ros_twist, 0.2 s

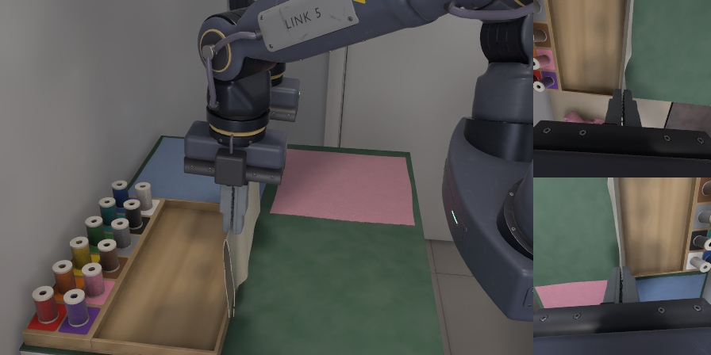R 480 64 166, 6 0 -100, 100 0 6, 2. L 481 234 166, 6 0 -100, -100 1 -6, 2. Base. Camera 365 810 570, 11 -86 -50, -99 -13 1

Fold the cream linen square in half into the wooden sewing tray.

right_twist: {linear: {x: 0.146, y: -0.006, z: 0.002}, angular: {x: 0.02, y: -0.09, z: 0.00}}
right_gripper: {position: 0.001}
left_twist: {linear: {x: 0.146, y: -0.008, z: -0.002}, angular: {x: 0.00, y: -0.07, z: 0.00}}
left_gripper: {position: 0.000}
cmd_vel: {linear: {x: 0.000, y: 0.000}, angular: {z: 0.00}}
